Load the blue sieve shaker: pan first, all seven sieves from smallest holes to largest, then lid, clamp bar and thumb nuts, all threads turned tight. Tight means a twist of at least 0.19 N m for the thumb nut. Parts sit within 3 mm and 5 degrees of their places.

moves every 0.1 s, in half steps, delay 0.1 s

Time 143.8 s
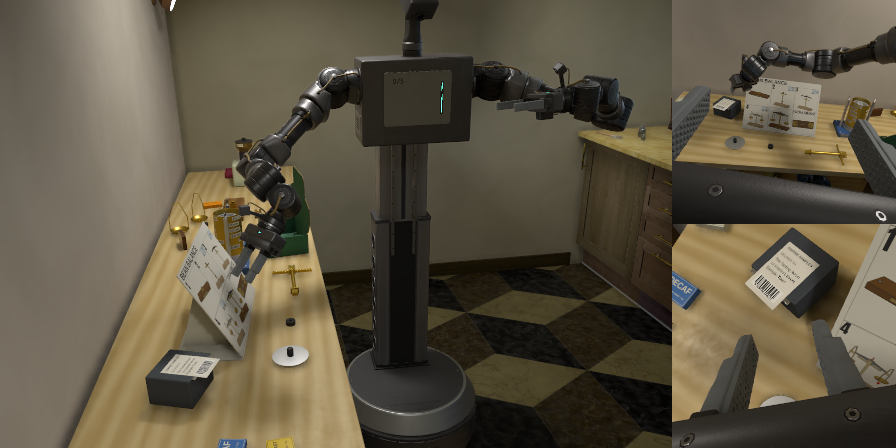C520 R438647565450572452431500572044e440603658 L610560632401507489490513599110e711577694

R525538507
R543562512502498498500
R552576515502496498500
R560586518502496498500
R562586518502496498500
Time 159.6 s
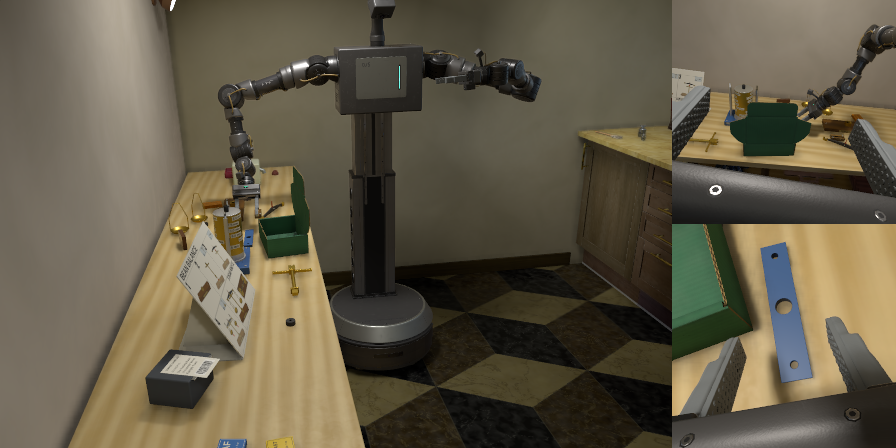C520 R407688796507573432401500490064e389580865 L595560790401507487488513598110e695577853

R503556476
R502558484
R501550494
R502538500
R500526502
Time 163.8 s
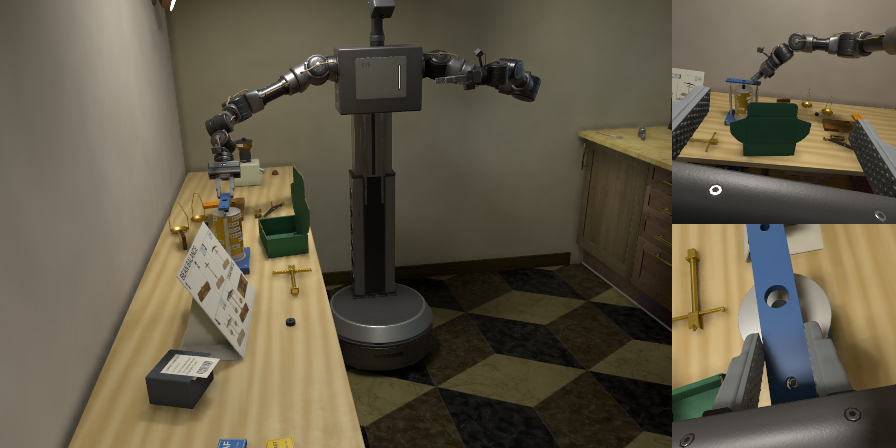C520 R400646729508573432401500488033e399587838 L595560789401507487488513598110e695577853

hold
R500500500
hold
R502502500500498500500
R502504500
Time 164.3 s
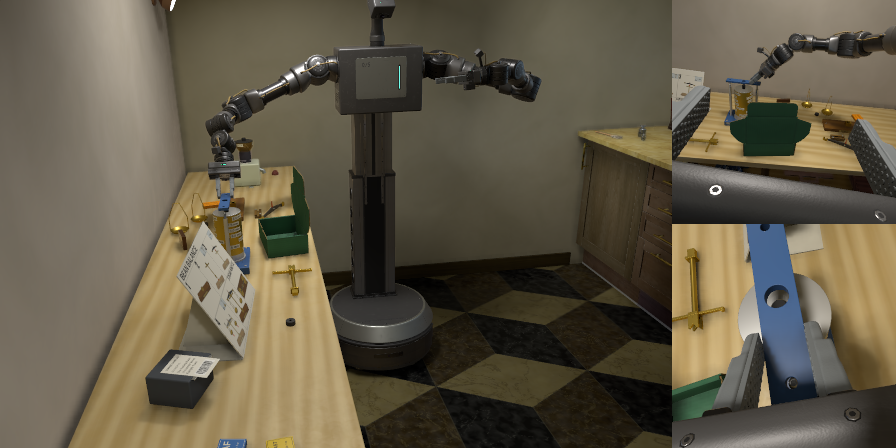C520 R400646729508573432401500488033e399587838 L595560789401507487488513598110e695577853

R502508500
R502510500
R500512500
R500512500
R500512502
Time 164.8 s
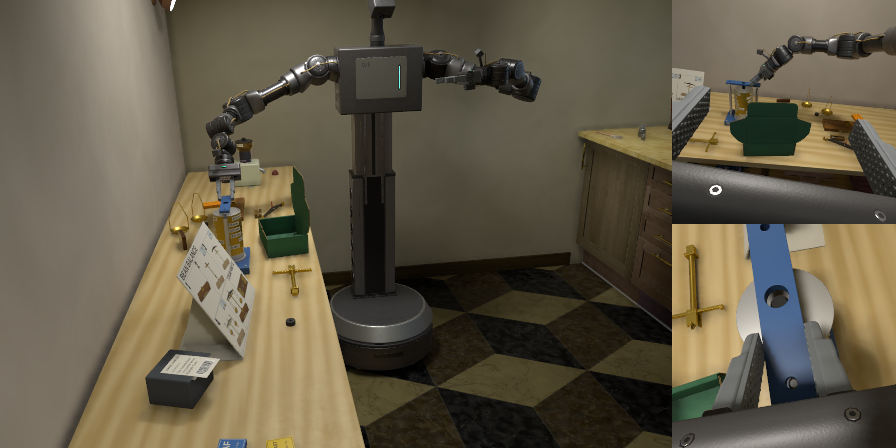C520 R400649729509573432401500487033e399588838 L595560789401507487488513598110e695577853

R500510502
R500510500
R500510500
R500510500
R500510500
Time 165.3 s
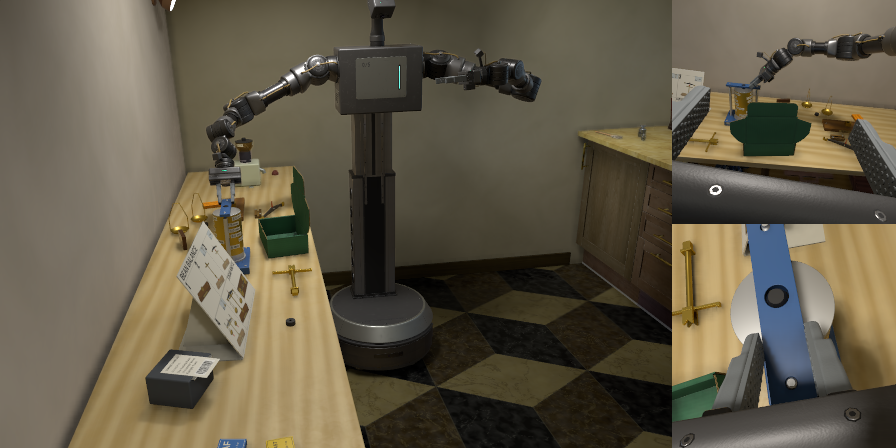C520 R400652729509573432401500487033e400590837 L595560789401507487488513598110e695577853

R502512500
R502508502
R500504502
hold
hold
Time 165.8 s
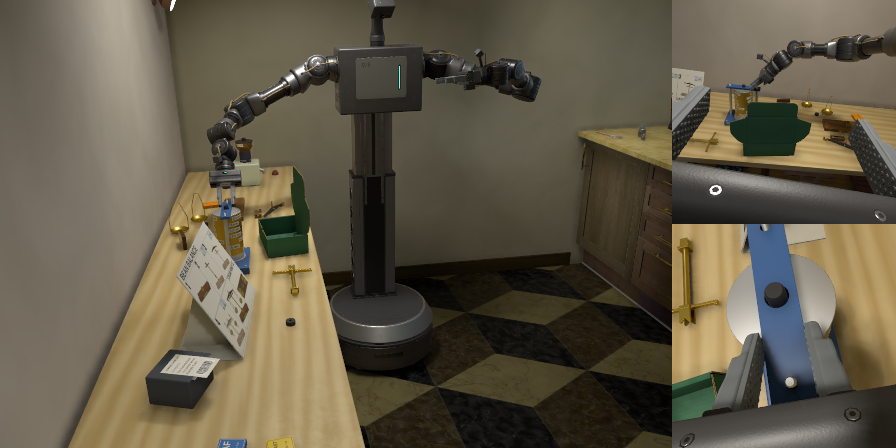C520 R400654729509573432401500487033e400591837 L595560789401507487488513598110e695577853

hold
R500500500500500500520
hold
hold
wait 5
R500478500
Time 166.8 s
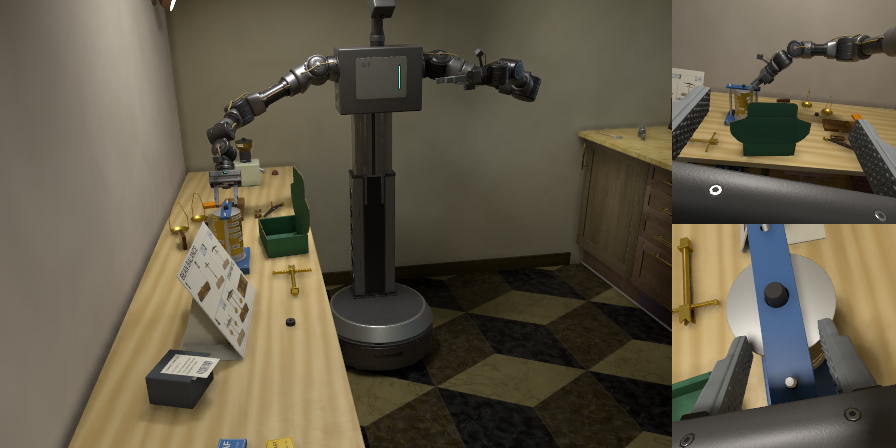C520 R400654729509573432401500487053e401591837 L595560789401507487488513598110e695577853

R497456504500502500500
R489440519500512500500
R482442540500524500500
R476448555500534500500
R474458561500538498500
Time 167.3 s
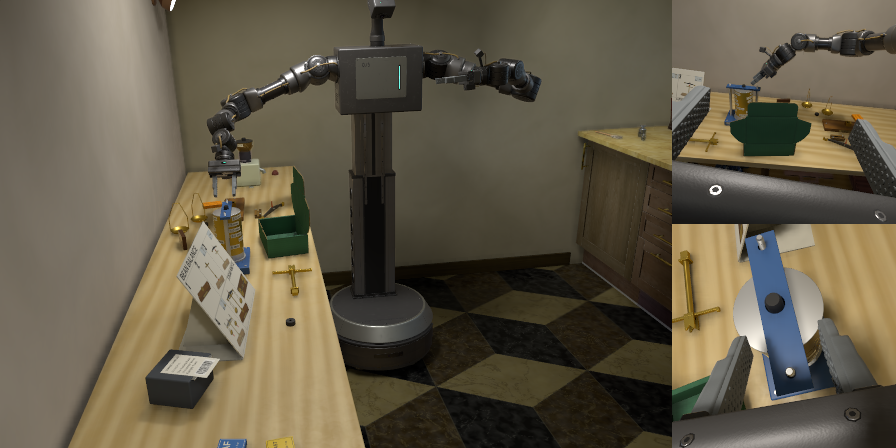C520 R398644733503573432400500496053e396585842 L595560789401507487488513598110e695577853

R471466565502538498500
R471472565502538500500
R474480569502538500500
R478486576500538500500
R479490584500538498500
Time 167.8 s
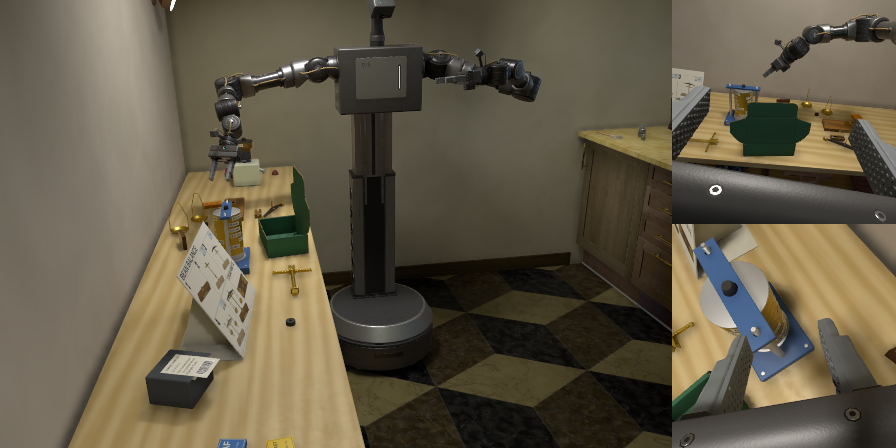C520 R391636750480574435404500529053e389567854 L595560789401507487488513598110e695577853

R480496590500538498500
R481500592502540498500
R481506596502540500500e507430493
R481508598502538500500
R482512603502538498500
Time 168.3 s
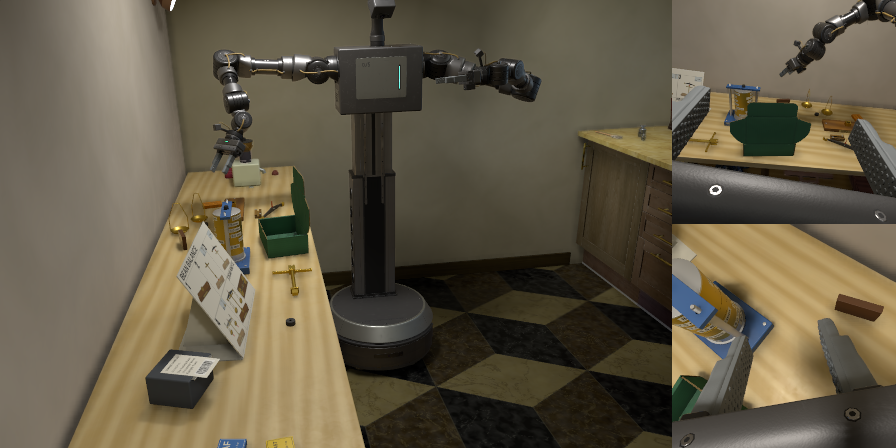C520 R386635773460574446420500560053e388543855 L595560790401507487488513598110e695577853

R484512605500540498500
R486514607500540500500
R486516603502536500500
R487516593502534498500
R490514577502528498500
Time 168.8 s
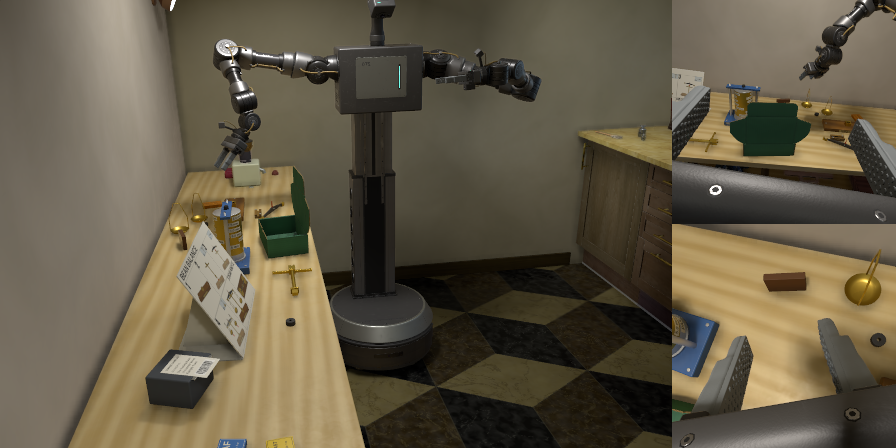C520 R383638799445574462444500583053e390535854 L595560790401507487488513598110e695577853

R494512560500522500500
R495508534500512500500
R498504514
hold
hold
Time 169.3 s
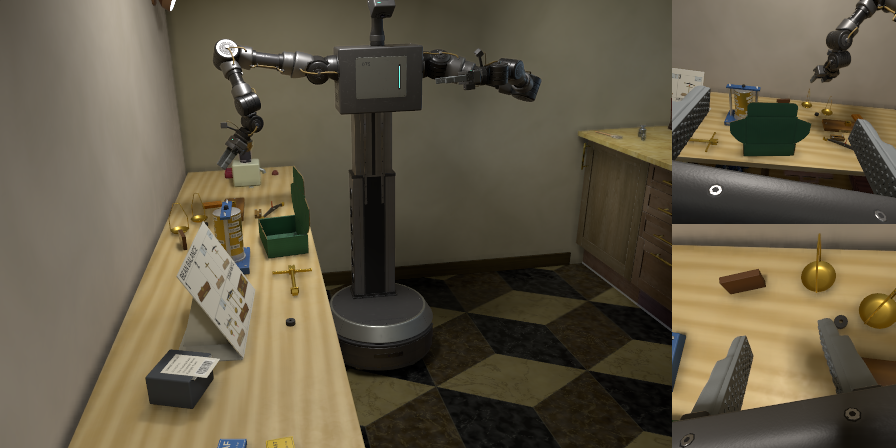C520 R381640812440575471458501591053e390535854 L595560789401507487488513598110e695577853

hold
B506500500
B517500500
B531500500
B542500501
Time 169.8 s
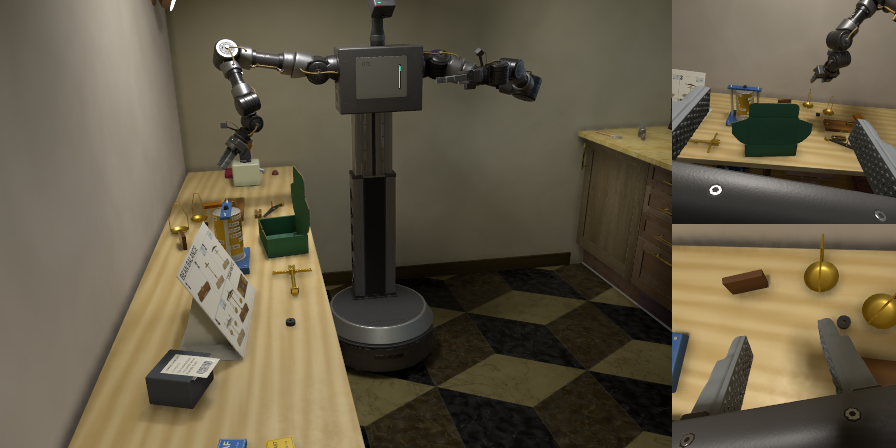C520 R382640809440575471457501591053e390535851 L596559787401507487488513598110e696577850

B552500501
B560500501
B566500501
B568500501
B568500501
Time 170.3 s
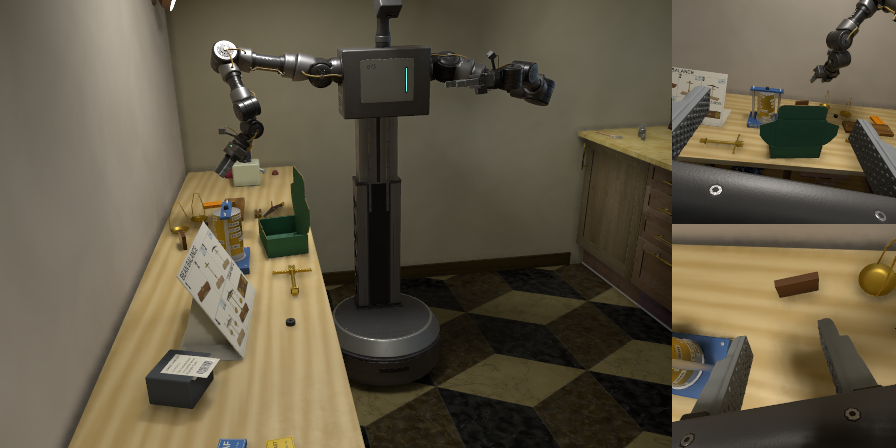C520 R385640778440575471457501590053e393535824 L600560756401507487488513598110e699577824

B566500501
B561500502
B552500501
B543500501
B531500500
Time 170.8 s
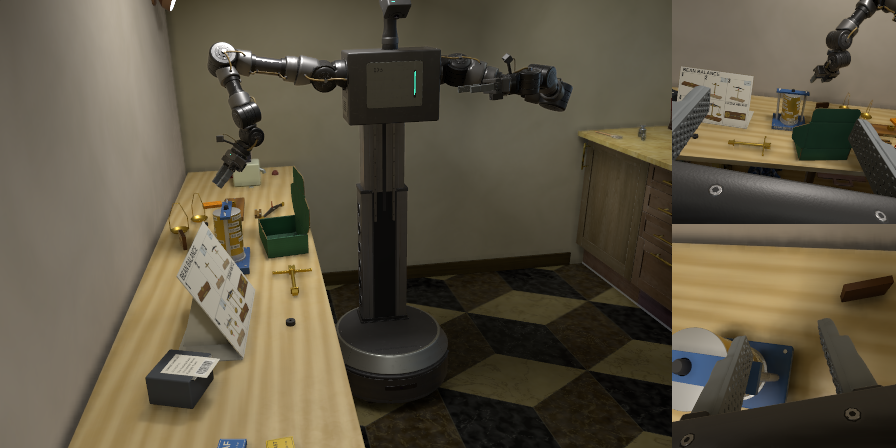C520 R389640746440575471457500590053e397535791 L604561724401507486487512598110e703577792

B519500501
hold
hold
hold
hold
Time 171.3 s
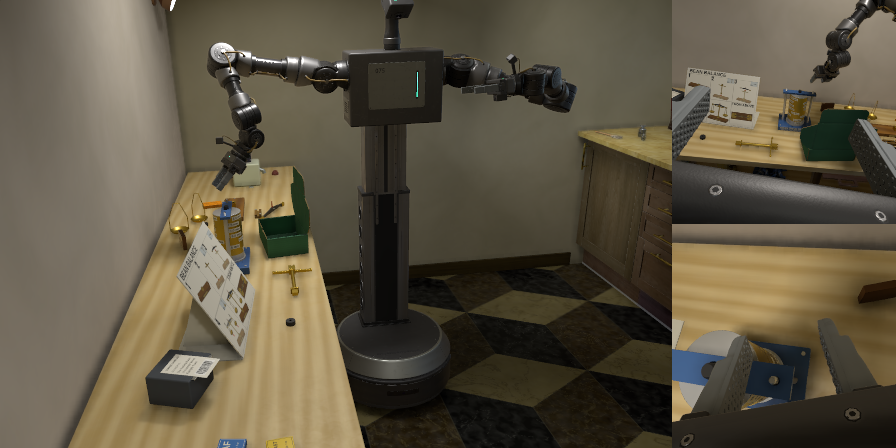C520 R390640740440575471457500590053e398535782 L605560719401507486487513598110e704577784

hold
hold
R491512519500508500500
R482524546500518500500
R472538573500528500500
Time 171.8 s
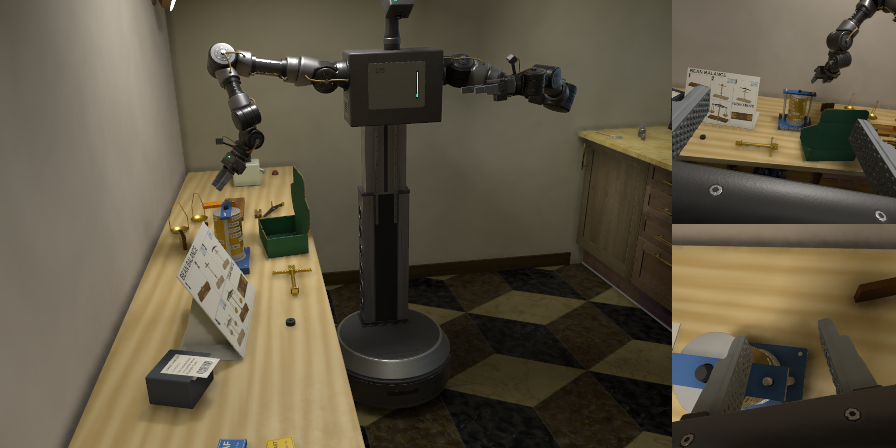C520 R389642743439575473460500592053e398536782 L605560719401507486487513598110e704577784

R464548586500534500500
R461556596502538498500
R461556596502538498500
R461556598500538500500
R461554598500540500500
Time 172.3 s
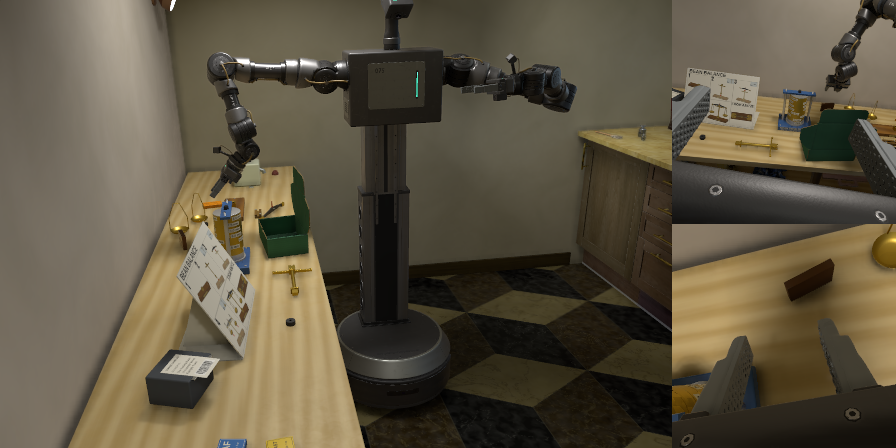C520 R380655765435575493490500600053e397543783 L604560719401507486487513598110e704577784

R460556600500540498500
R458556599500540498500
R459558597500540500500
R459558595500540500500
R459558595500538500500
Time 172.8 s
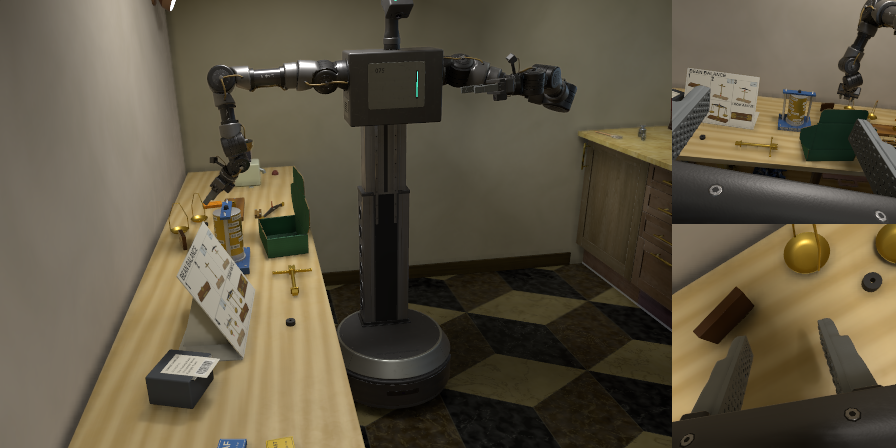C520 R370670791437576516526500597053e396553786 L605560719401507486487513598110e704577784

R459556595500538498500
R461556596500540498500
R462554590500538498500
R467550582500534500500
R470542571500528500500
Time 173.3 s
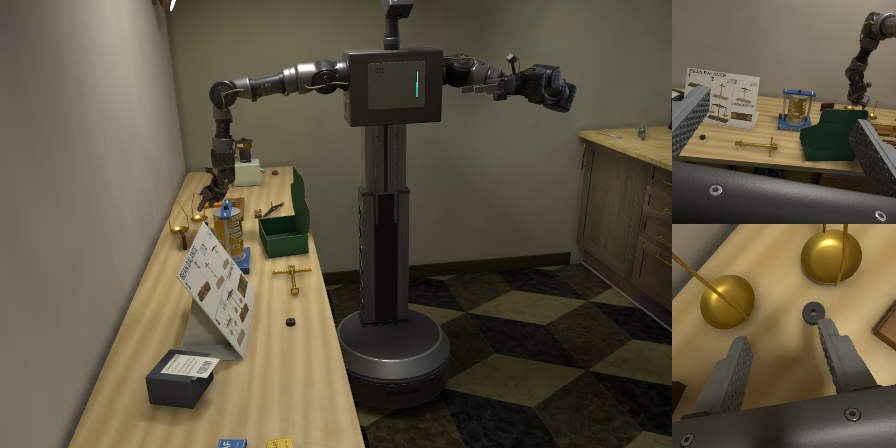C520 R359684815447576537557500582053e395566791 L605560719401507486487513598110e704577784

R477532553500522500500
R483524538500516500500
R493512521500510500500
hold
hold
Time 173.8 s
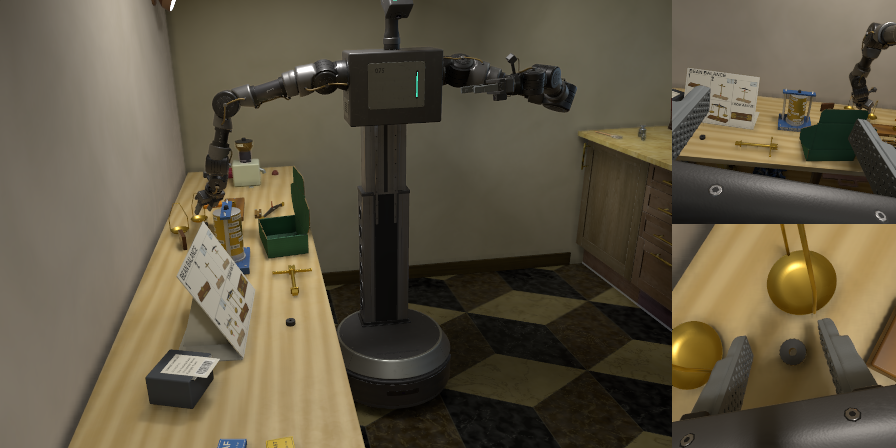C520 R355691826453577544569500572053e397575796 L604560719401507486487513598110e704577784

hold
hold
R498520500
R498540502500498500500
R500554502
R498554500
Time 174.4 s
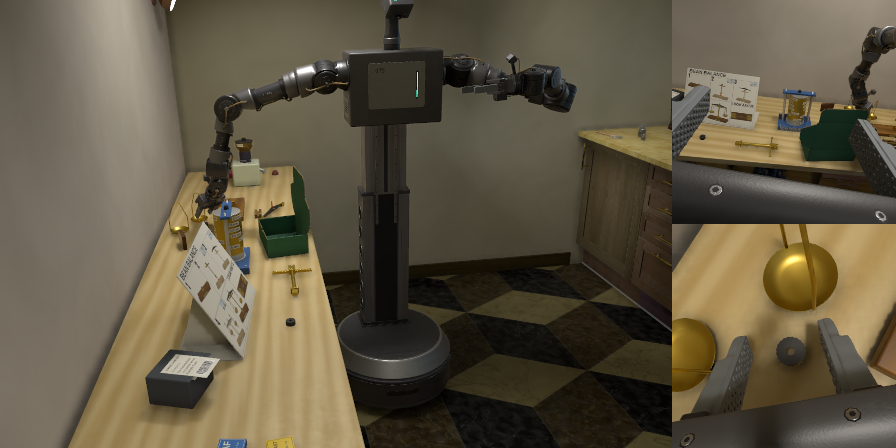C520 R355696826453576544568500573053e398579797 L605560719401507486487513598110e704577784

R500546500
R500532498
R500514500
hold
hold
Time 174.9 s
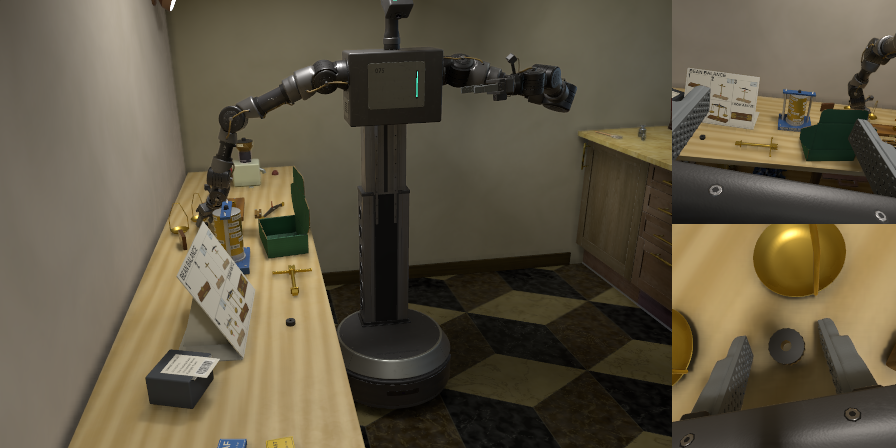C520 R355705826453576544568500573053e401590800 L605560719401507486487513598110e704577784

R500500500500500500460
R500500500500500500460
R500500498500500500460
R500500500500500500464
R500500500
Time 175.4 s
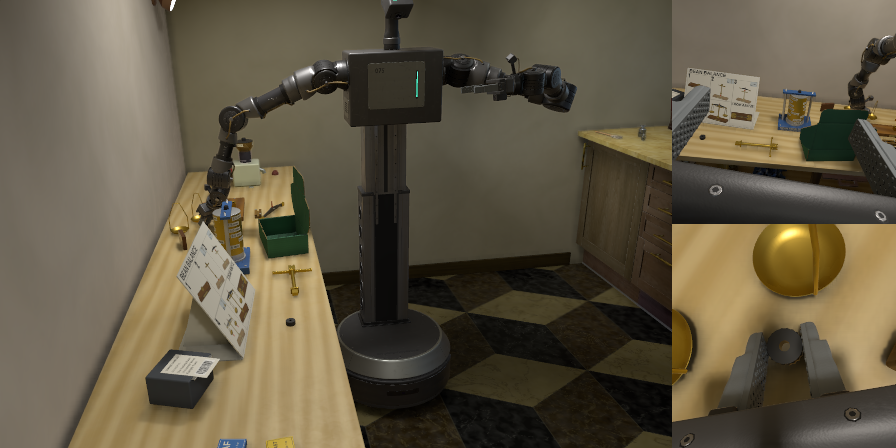C520 R355705826453576544568500573027e401590800 L604560719401507486487513598110e704577784

hold
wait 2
R500478500
R500454498500498500500
R502440488500486500500
R509440479500472500500
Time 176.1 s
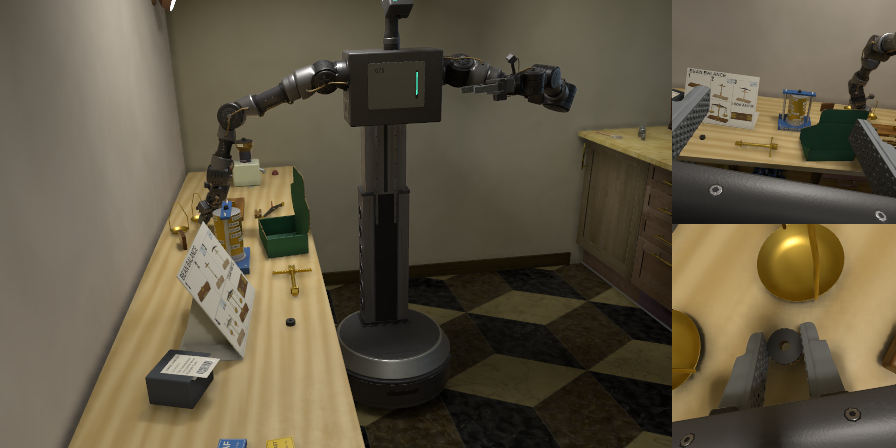C520 R354700825453576544568500573026e399585799 L604560719401507486487513598110e704577784

R512446471500464500500
R514452470500462500500
R514456468500462500500
R514456468500460500500
R517454462500460500500
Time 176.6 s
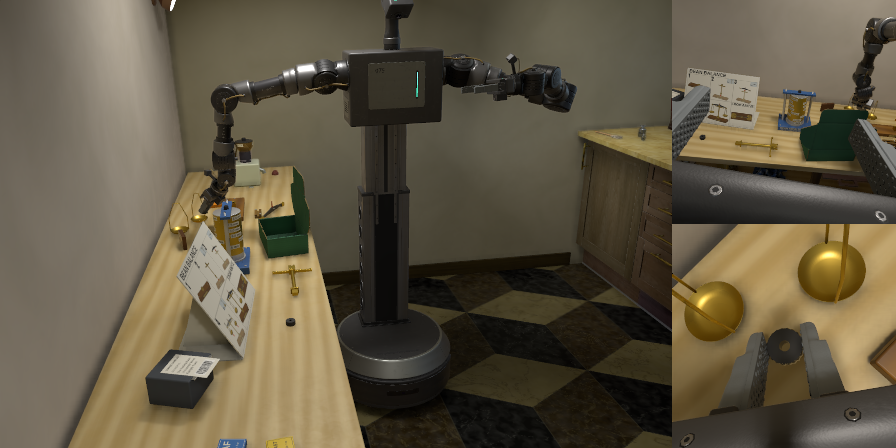C520 R357687818442576528543500590026e396569794 L605560719401507486487513598110e704577784

R522452457500462500500
R525450451498462500500
R530448445500460500500
R532446440500460500500
R535444434500462500500
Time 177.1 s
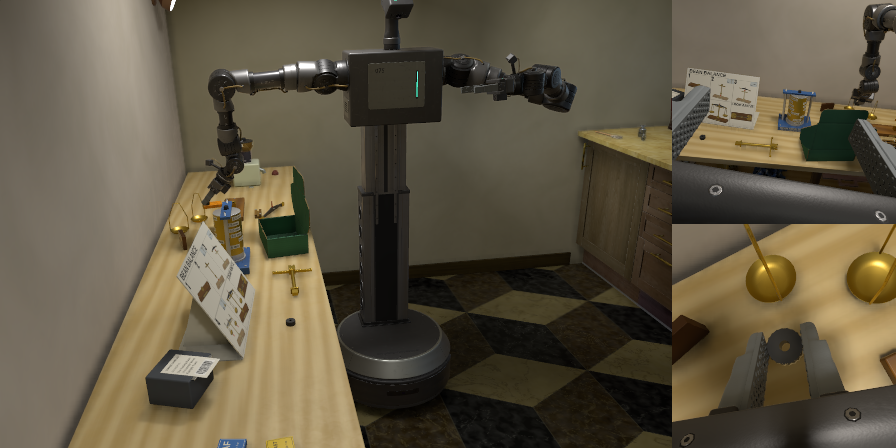C520 R363674807436576506509500600026e395556788 L605560719401507486487513598110e704577784

R540440429500462500500
R545438423498460500500
R545438421498460500500
R547440422498460500500
R547442422500460500500
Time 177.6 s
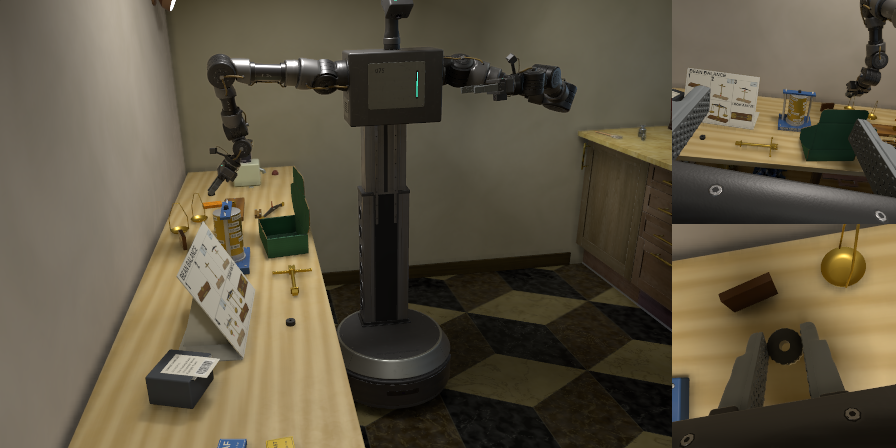C520 R374659788437576484475500597026e397543781 L605560719401507486487513598110e704577784

R545446423500460500500
R544452425498460500500
R546458430498460500500
R543462433498460500500
R543466439500460500500
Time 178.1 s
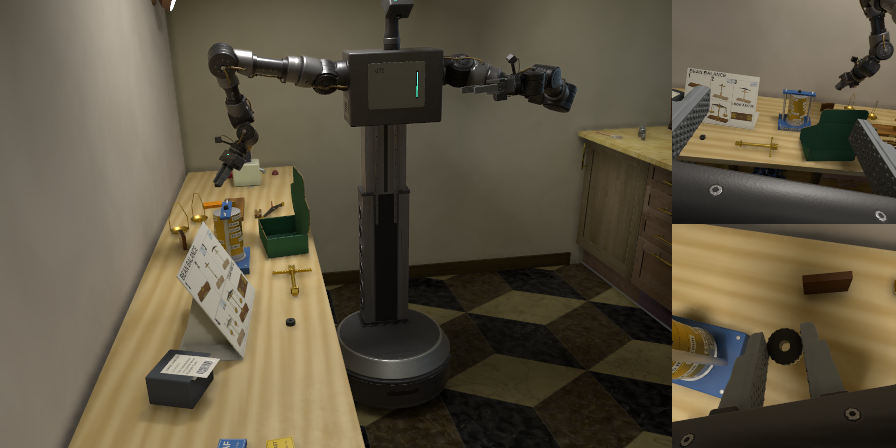C520 R386645769447576464444500583026e400534776 L605560719401507486487513598110e704577784

R540470441500460500500
R542474443500460500500
R539478447500460498500e512478485
R539480451498462498500e512480484
R534484456500466500500
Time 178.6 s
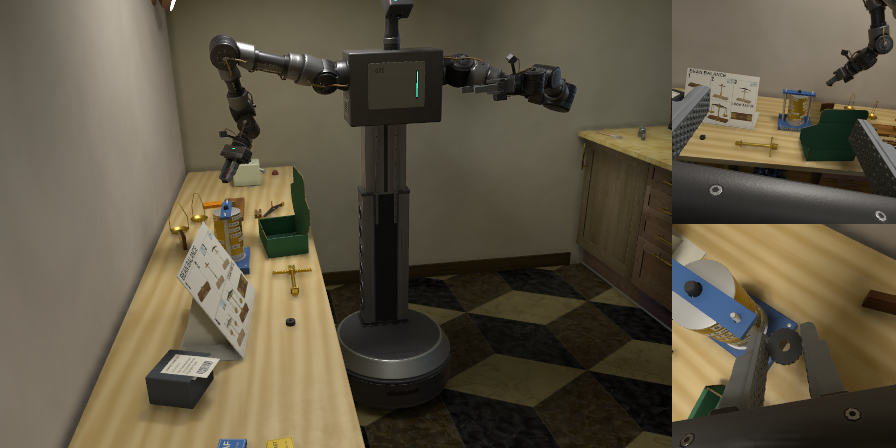C520 R396638754462577448419500558026e403527774 L605560719401507486487513598110e704577784

R529490466500472500500
R519500476500480500500
R510512487500490500500
R505512495500496500500
hold
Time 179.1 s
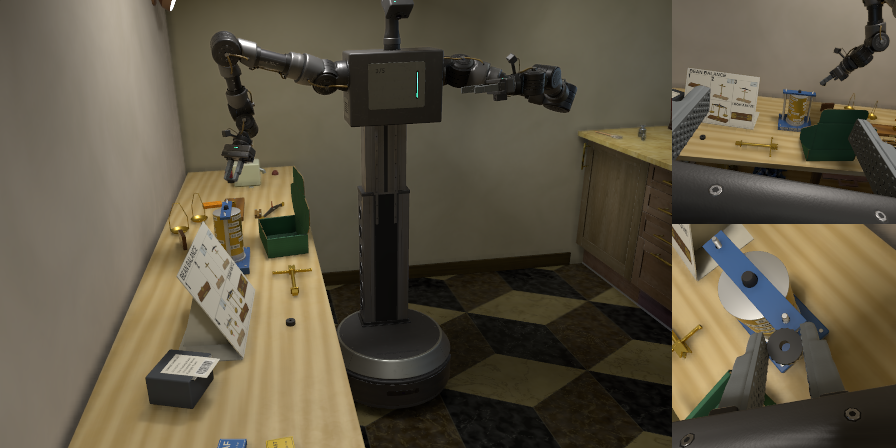C520 R402636746474576441408500540026e404525772 L605560719401507486487513598110e704577784

hold
hold
R492508483
R484518466
R478530453
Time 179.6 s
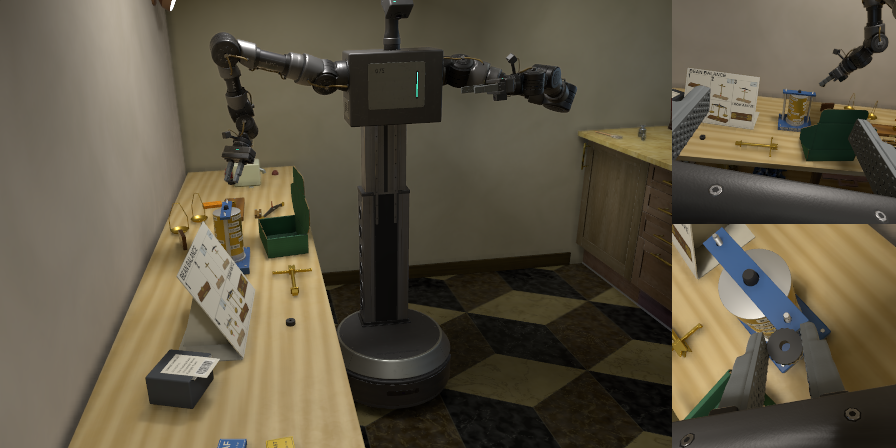C520 R402638745475576441408500539026e404526772 L605560719401507486487513598110e704577784

R480538455
R486540470
R495536489
R502524500
R501516504
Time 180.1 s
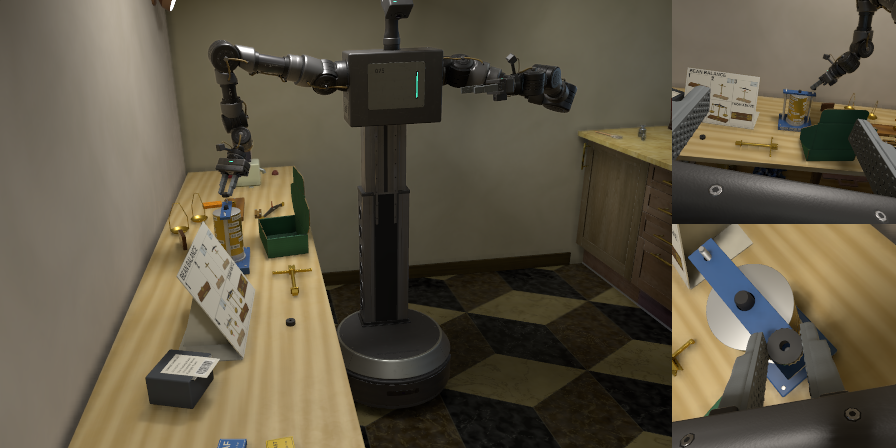C520 R398647736475576441408500539026e402531771 L604560719401507486487513598110e704577784

R500510502
R500512500
R500514500
R500510500
hold
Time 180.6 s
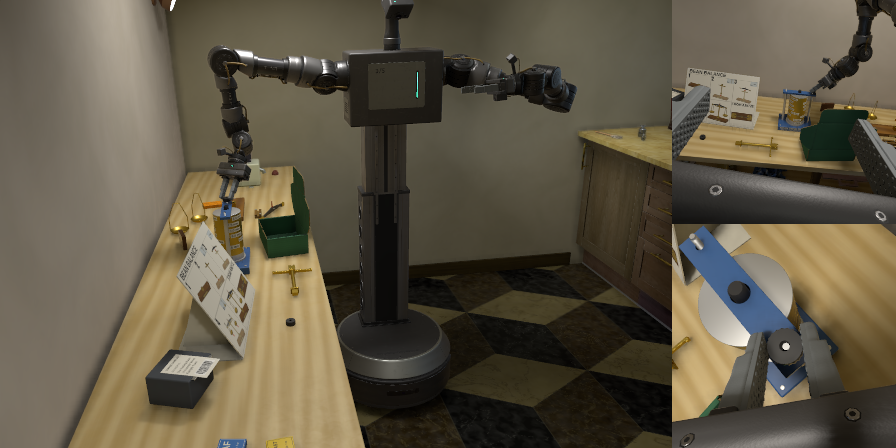C520 R398650736475576441408500539026e401535773 L605560719401507486487513598110e704577784

R500502502
hold
hold
R500500500
hold
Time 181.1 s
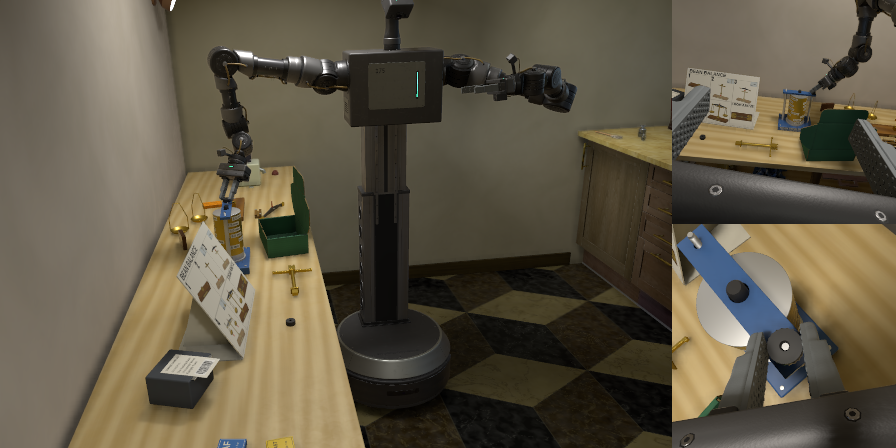C520 R398651736475576441408500539026e400536774 L605560719401507486487513598110e704577784

hold
hold
R500500500500500500517
hold
hold
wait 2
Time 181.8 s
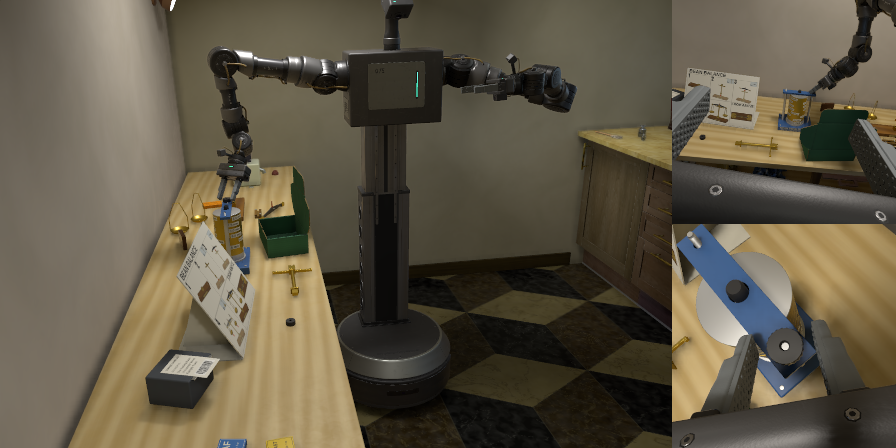C520 R398651736475576441408500539043e401536774 L605560719401507486487513598110e704577784

hold
R502478500
R506458499502494498500
R521456491508476497500
R539470483517456494500
R547482482523444495500e539450453
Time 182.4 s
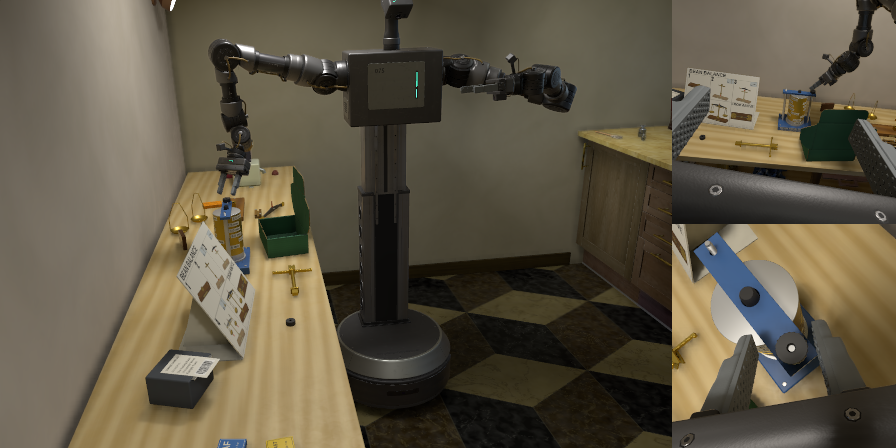C520 R400645736480578441405500533043e404528770 L604560719401507486487513598110e704577784

R545488482525440497500e541458447
R534496484524442499500e539468449
R524500489524442501500e537478452
R509502493524440505500e535488452
R496504497523440507500e533496452
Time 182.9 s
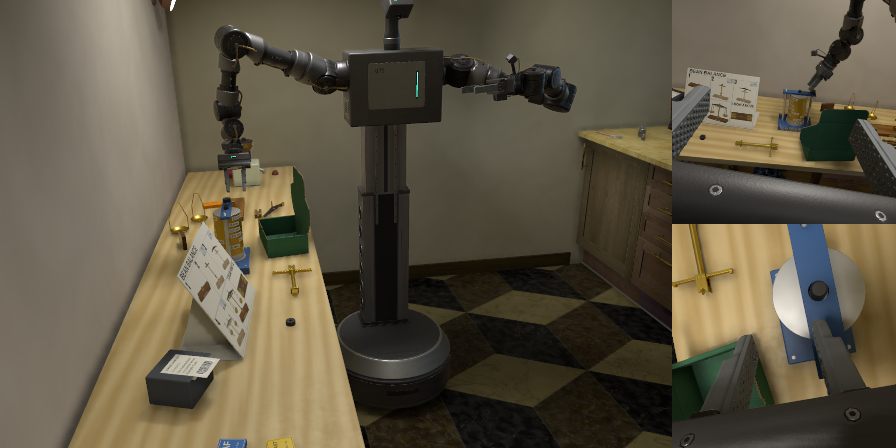C520 R410642731508589456402500482043e413518758 L605560719401507486487513598110e704577784

R486508502521442509500
R479510507521442511500e518504474
R476508511520442515500e512500485
R476504515518444517500e512496487
R477502517516442518500e512494489
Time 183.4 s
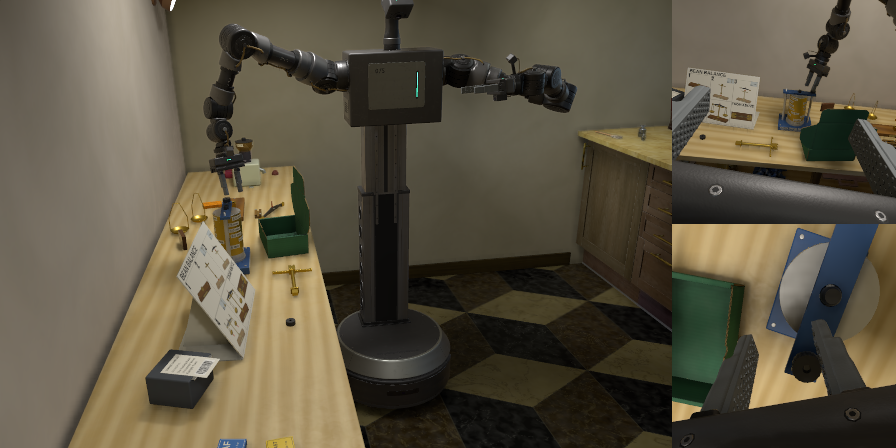C520 R406644732517597481424500435043e419518749 L605560719401507486487513598110e704577784

R479504519513442520500e509494493
R480502515509448519500e509494493
R482500516508454517500e506494497
R484500512506464515500e502494502
R488500511505472511500e497494508
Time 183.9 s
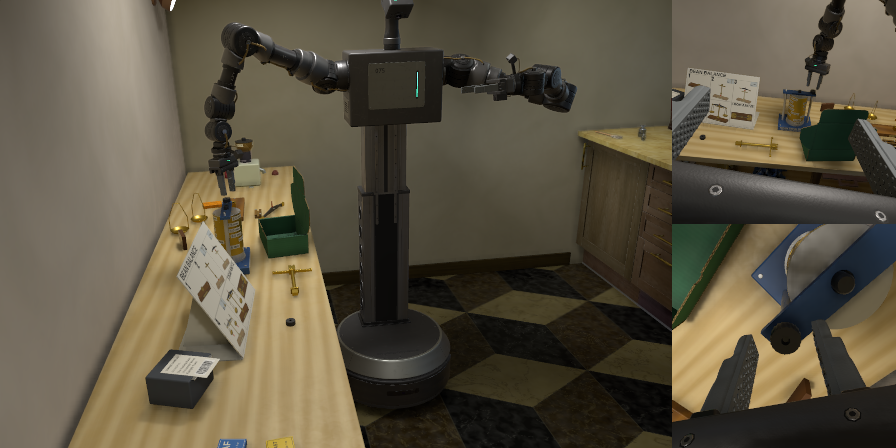C520 R401645736506600497462499407043e422516747 L605560719401507486487513598110e704577784

R493500505503484506500e497498506
hold
hold
hold
R500518500
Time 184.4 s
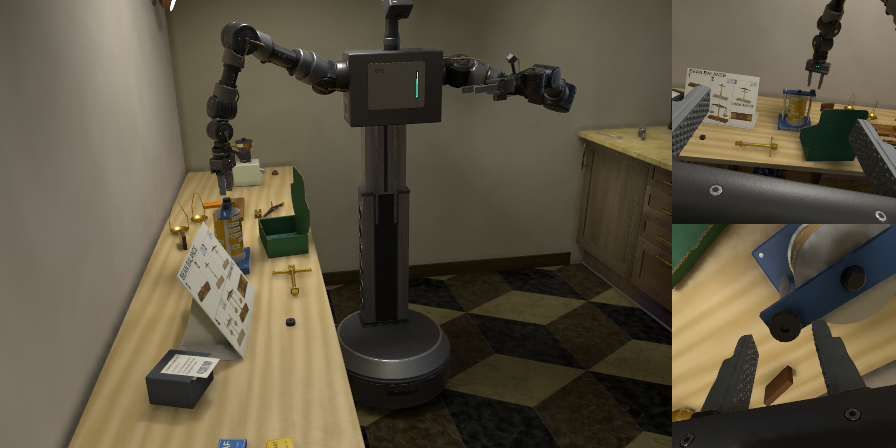C520 R399645738500600500475500403043e421516748 L605560719401507486487513598110e704577784

R498536502
R496542501
R496532499
R498518500
hold
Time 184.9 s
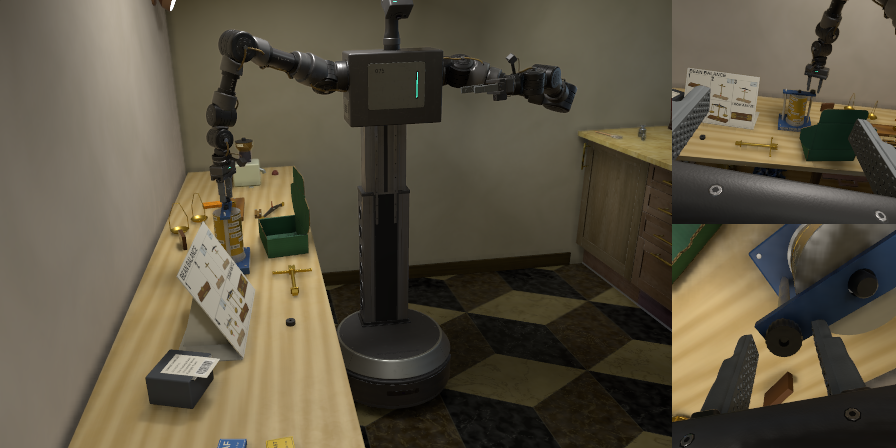C520 R399652738500600500475500403043e419522747 L604560719401507486487513598110e704577784

hold
R502498500498500500460
R500500500498500500460
R500500500500500500460
R500500500500500500462
